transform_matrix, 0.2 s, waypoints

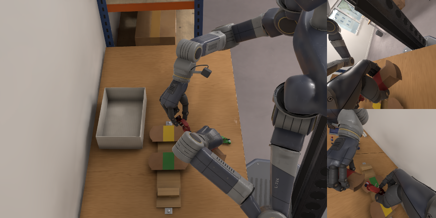R 414 88 897, -23 21 -95, 62 78 3, 10, tips 16 29 124, 15 63 126, 6 45 62, -10 43 56, -22 42 51. L 313 174 861, 22 -26 -94, 66 75 -5, 40, tips 16 -17 124, 21 -74 125, 4 -71 125, -12 -79 121, -28 -77 109. Base. Camera 249 951 1993, 16 -63 -76, -98 -19 -5
right matrix: -0.751 0.619 -0.229 0.414 0.582 0.785 0.213 0.088 0.312 0.027 -0.950 0.897; gripper: 0.010; thumb: 0.016 0.029 0.124; index: 0.015 0.063 0.126; middle: 0.006 0.045 0.062; ring: -0.010 0.043 0.056; little: -0.022 0.042 0.051
left matrix: -0.719 0.660 0.218 0.313 0.610 0.750 -0.257 0.174 -0.333 -0.052 -0.941 0.861; gripper: 0.040; thumb: 0.016 -0.017 0.124; index: 0.021 -0.074 0.125; middle: 0.004 -0.071 0.125; ring: -0.012 -0.079 0.121; little: -0.028 -0.077 0.109
base: 0.000 0.000 0.000

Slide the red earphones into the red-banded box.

right matrix: -0.748 0.621 -0.234 0.403 0.580 0.784 0.222 0.096 0.321 0.030 -0.947 0.895; gripper: 0.000; thumb: 0.017 0.038 0.122; index: 0.017 0.053 0.123; middle: 0.006 0.045 0.063; little: -0.021 0.041 0.051
left matrix: -0.712 0.661 0.238 0.314 0.605 0.749 -0.271 0.173 -0.357 -0.049 -0.933 0.861; gripper: 0.026; thumb: 0.016 -0.032 0.122; index: 0.020 -0.063 0.123; middle: 0.004 -0.069 0.124; ring: -0.012 -0.077 0.121; little: -0.027 -0.075 0.109
